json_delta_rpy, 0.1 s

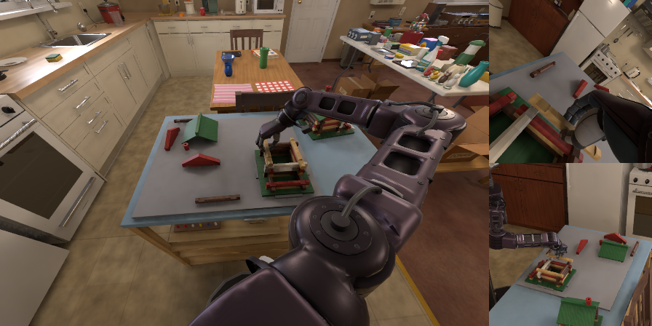R 354 -423 934, 0 0 -100, 64 77 0, 13, tips 12 27 104, 20 53 105, 5 53 105, -9 35 47, -18 35 43. Base. Head -45 49. Camera 104 -58 1353, 47 -46 -76, -70 -71 0

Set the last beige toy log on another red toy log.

{"arm": {"position": {"x": -1.0, "y": 0.1, "z": -0.2}, "grip": 0.01}}
